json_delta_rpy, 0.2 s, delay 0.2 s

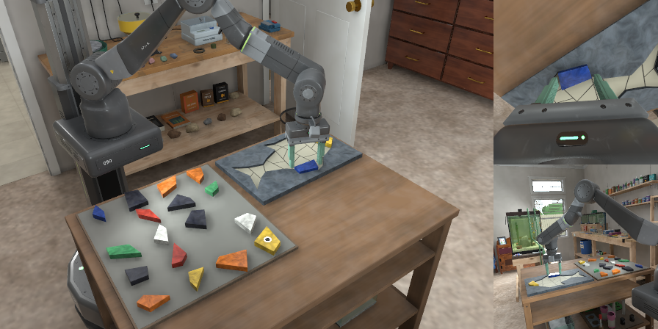R 615 334 36, 0 0 -100, -51 -86 0, 70. Base. Camera 1300 -426 719, -65 52 -56, 64 77 -3

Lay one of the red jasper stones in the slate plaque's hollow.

{"arm": {"position": {"x": 4.8, "y": -40.0, "z": 11.5}, "rotation": {"roll": 0.0, "pitch": 0.0, "yaw": -0.4}}}
